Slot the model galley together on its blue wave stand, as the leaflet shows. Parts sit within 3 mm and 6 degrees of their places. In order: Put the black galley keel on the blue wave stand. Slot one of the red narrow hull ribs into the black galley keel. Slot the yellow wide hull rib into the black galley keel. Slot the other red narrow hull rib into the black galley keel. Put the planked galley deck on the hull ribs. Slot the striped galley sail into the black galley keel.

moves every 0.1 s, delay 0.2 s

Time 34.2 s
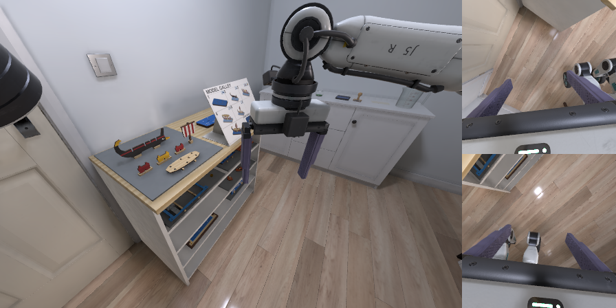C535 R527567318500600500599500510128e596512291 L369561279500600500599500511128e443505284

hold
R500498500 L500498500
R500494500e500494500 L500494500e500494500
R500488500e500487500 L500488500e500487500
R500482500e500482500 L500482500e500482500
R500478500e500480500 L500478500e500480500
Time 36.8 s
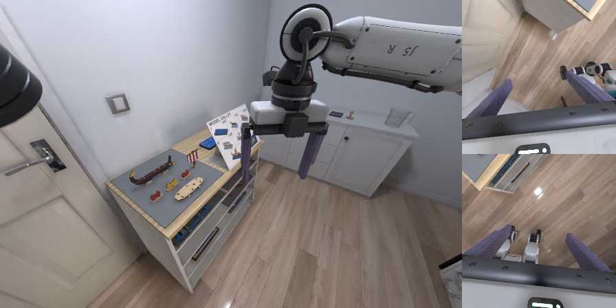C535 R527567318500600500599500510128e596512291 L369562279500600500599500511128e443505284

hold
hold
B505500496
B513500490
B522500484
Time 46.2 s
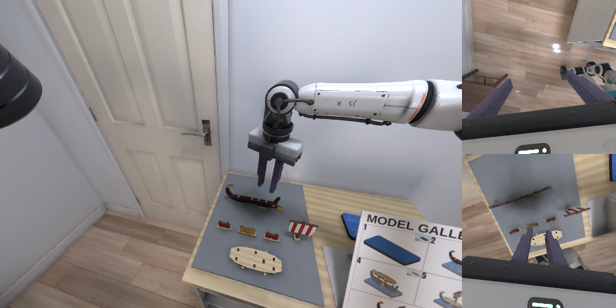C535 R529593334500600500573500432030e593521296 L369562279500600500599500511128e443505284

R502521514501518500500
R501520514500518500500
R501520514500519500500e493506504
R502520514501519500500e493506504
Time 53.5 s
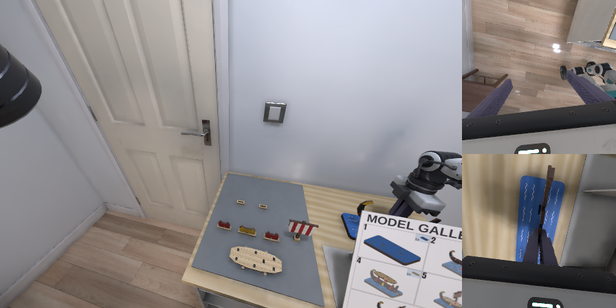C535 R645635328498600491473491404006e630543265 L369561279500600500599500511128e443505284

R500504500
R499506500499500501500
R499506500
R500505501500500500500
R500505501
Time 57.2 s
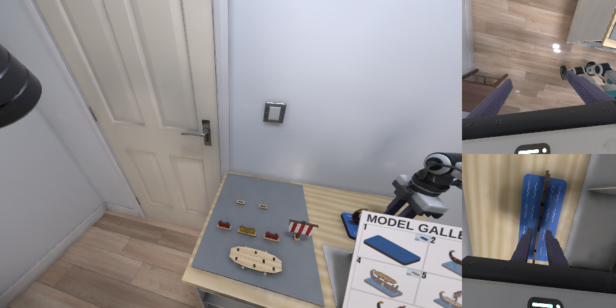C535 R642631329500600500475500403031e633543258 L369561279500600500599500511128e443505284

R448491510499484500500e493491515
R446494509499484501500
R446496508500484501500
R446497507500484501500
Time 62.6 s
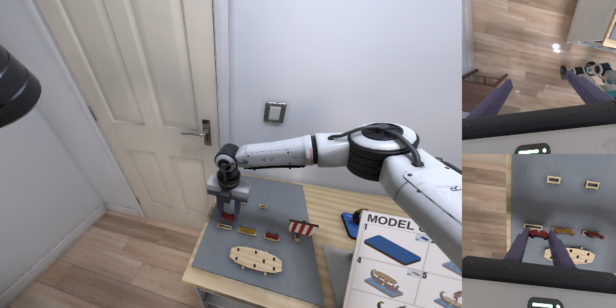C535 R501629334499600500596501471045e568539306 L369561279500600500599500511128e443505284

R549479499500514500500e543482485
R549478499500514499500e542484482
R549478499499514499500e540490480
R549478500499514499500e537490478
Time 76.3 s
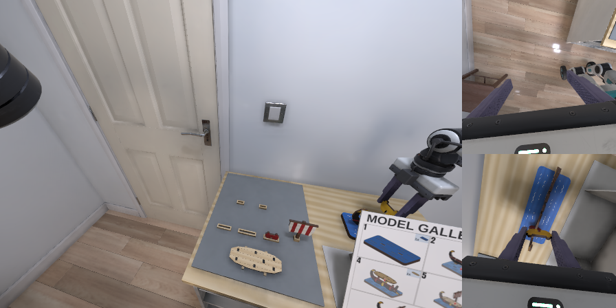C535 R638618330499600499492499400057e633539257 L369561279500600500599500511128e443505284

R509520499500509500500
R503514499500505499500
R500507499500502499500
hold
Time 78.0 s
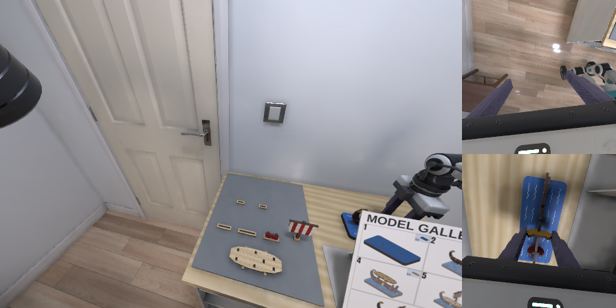C535 R645634329500600500475500403057e633542259 L369561279500600500599500511128e443505284

R500506500
R500505500
R500505500
R500506500
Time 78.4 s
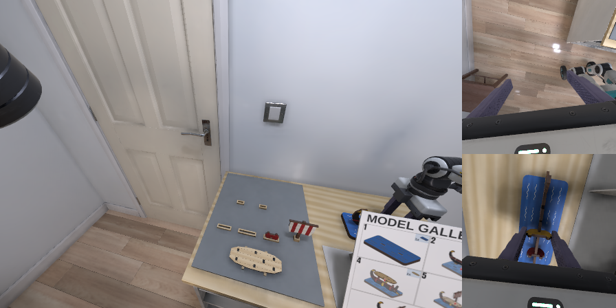C535 R645636329500600500474500403057e632543259 L369561279500600500599500511128e443505284

R500506500
R500505500
R500503500
R500502500
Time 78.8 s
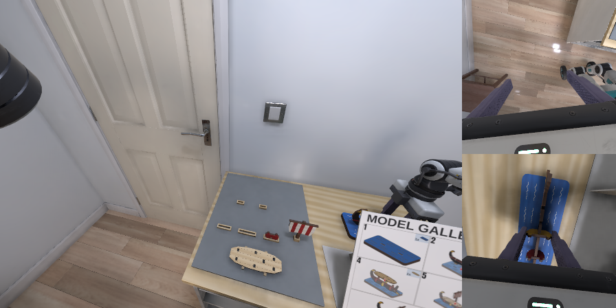C535 R645639329500600500474500403057e632543260 L369561279500600500599500511128e443505284

R500501500
hold
R500501500500500500515
hold
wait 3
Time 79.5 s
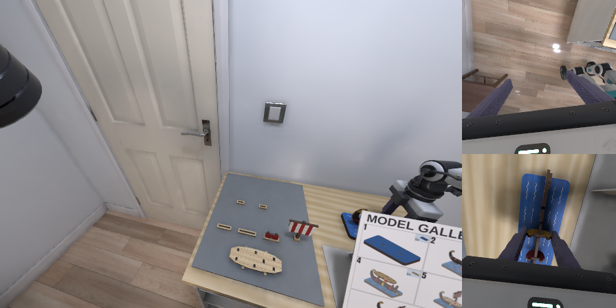C535 R645639329500600500475500403057e632543260 L369561279500600500599500511128e443505284

hold
hold
R500495500
R500488500
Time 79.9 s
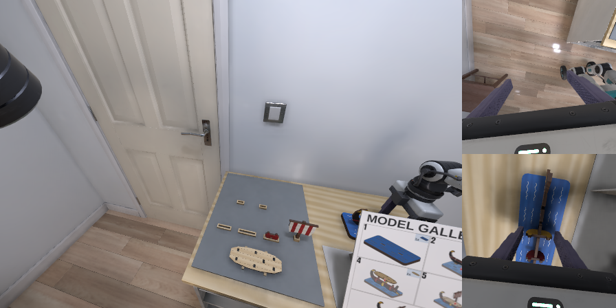C535 R645640329500600500474500403072e632543260 L369561279500600500599500511128e443505284

R500480501
R500476500500500500488
R493474501500498500500
R482473504499494500500
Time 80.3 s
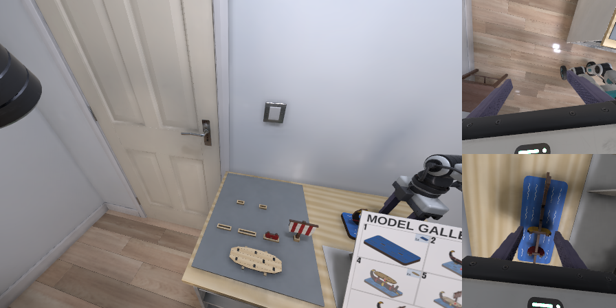C535 R645633329500600500474500403072e633542259 L369561279500600500599500511128e443505284

R471474505499489500500
R461478505500485500500
R456483503500483500500
R454485501499482500500
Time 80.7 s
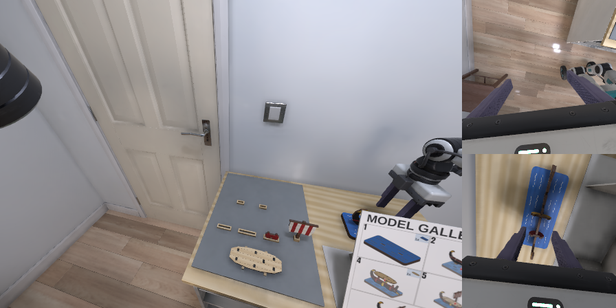C535 R635621331500600500487500401060e634540257 L369561279500600500599500511128e443505284

R453487499499482500500
R452490498500483501500
R453491497500483501500
R453492496500482501500e494493512
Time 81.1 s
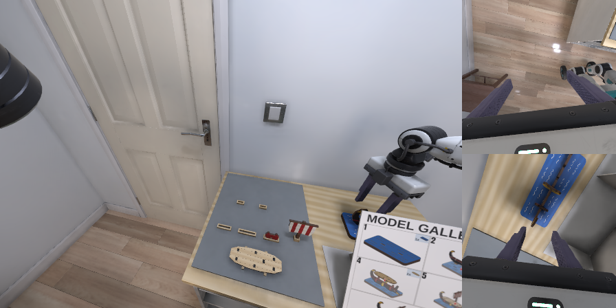C535 R614615331501600500514500401060e633539258 L369561279500600500599500511128e443505284

R452493495499482501500e492491515
R452494494499483501500e491492516
R452496493500483501500
R452498493500482501500
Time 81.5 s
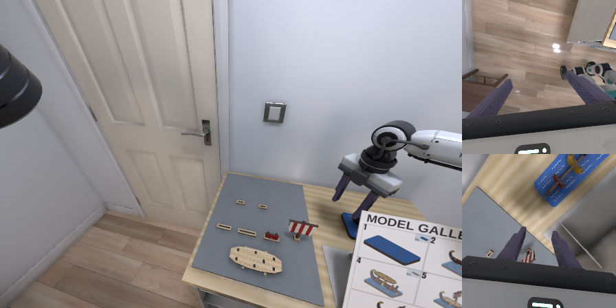C535 R593612329501600500541500409060e630536264 L369561279500600500599500511128e443505284

R452500493500482500500
R452501493500483500500
R453503493499483501500e481494524
R453506493499482501500e478493525
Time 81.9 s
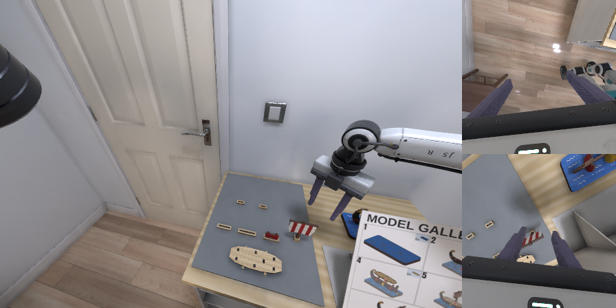C535 R571611326501600501564500423060e625533272 L369561279500600500599500511128e443505284

R454511493500482501500
R456516494500483501500
R462524496500483501500
R469531497500483501500
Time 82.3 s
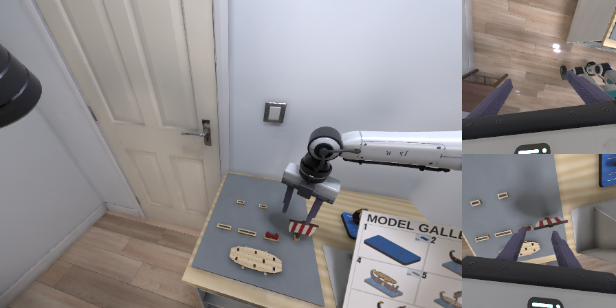C535 R551615323501600500582500443060e615531284 L369561279500600500599500511128e443505284

R479533498500484501500
R489530500501485500500
R496524500501489500500
R498516500500493501500e498505502
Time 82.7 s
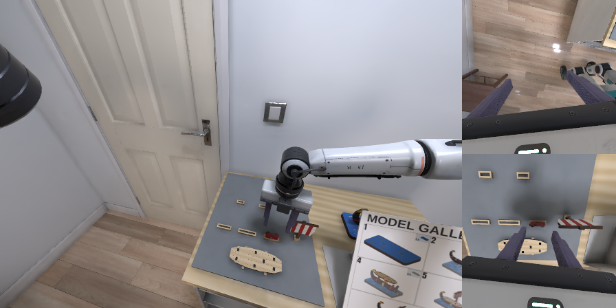C535 R539628322500600500594500466060e605536293 L369561279500600500599500511128e443505284

R499509500500496501500e498500501
Re500500500
R500500500
hold
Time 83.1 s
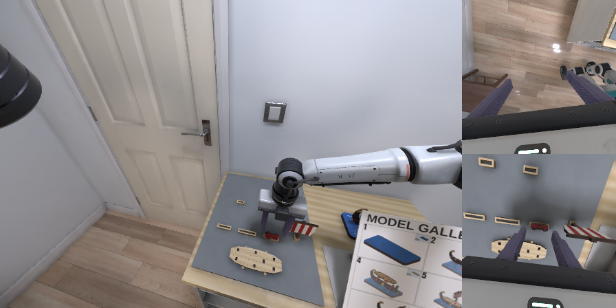C535 R538634322500600500597500476060e602539295 L369561279500600500599500511128e443505284

hold
R501506500
R501515500
R501520500
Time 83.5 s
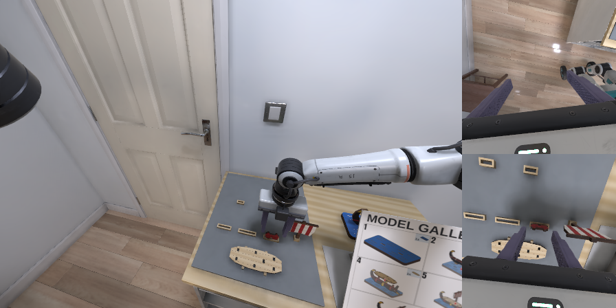C535 R538634322500600500597500476060e602539295 L369561279500600500599500511128e443505284

R500518500
R500513500
R500507501
R500504500
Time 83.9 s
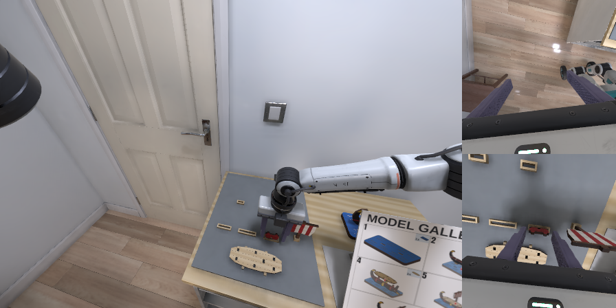C535 R538642322500600500597500476060e601543296 L369561279500600500599500511128e443505284

hold
hold
R500499500500500500473
hold
R500500500
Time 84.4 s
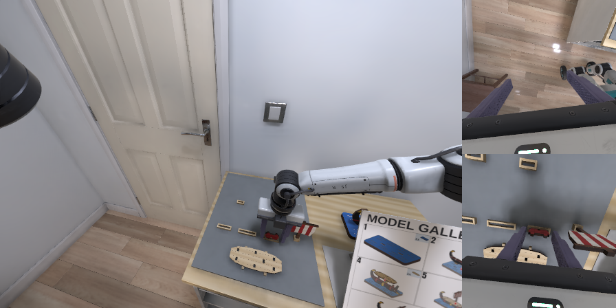C535 R538644322500600500597500476060e601544296 L369561279500600500599500511128e443505284

hold
hold
hold
hold
hold
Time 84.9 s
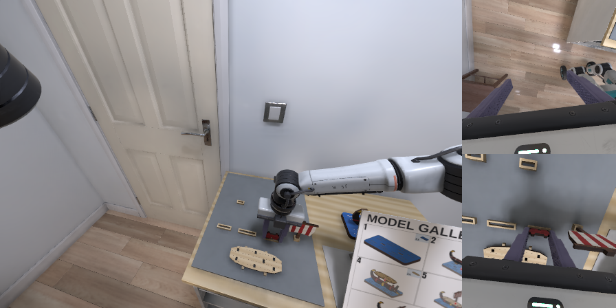C535 R538644322500600500597500476045e601544296 L369561279500600500599500511128e443505284

R500493500
R500486500
R500479500
R500474500500501500500
R501467500500504500500
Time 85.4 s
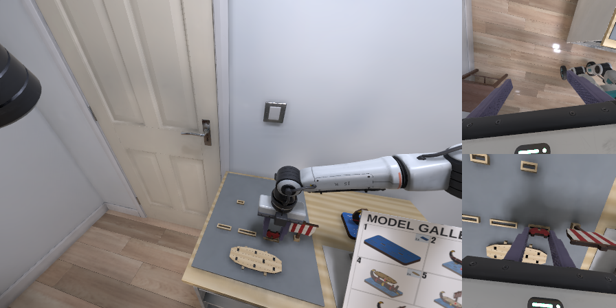C535 R538640322500600500597500476045e602543295 L369561279500600500599500511128e443505284

R504461501499507499500e507479494
R509456501499511499500e510479491
R516455502500515500500e515481486
R528462503500516500500e522486480
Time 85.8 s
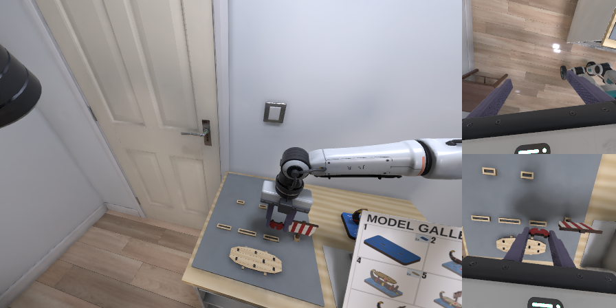C535 R539624322500600500595500468045e605536293 L369561279500600500599500511128e443505284

R538471504499516500500e525490476
R545481504499517500500
R549490504500517499500
R551497504500516499500
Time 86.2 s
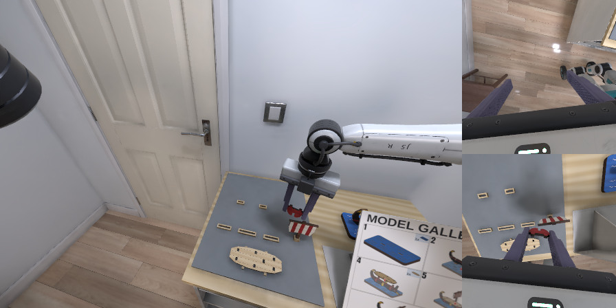C535 R553608324499600500584501445045e614529284 L369561279500600500599500511128e443505284

R551500504500516499500
R551503503499516499500
R551505503500516499500
R551507502500516500500
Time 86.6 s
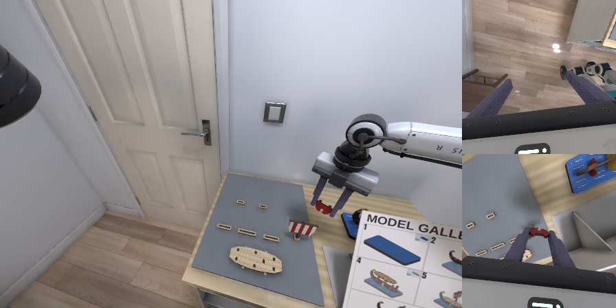C535 R576607325499600500567500426045e625532271 L369561279500600500599500511128e443505284

R550508502500516500500
R550508502500516499500
R550508502500516499500
R550509501500516499500
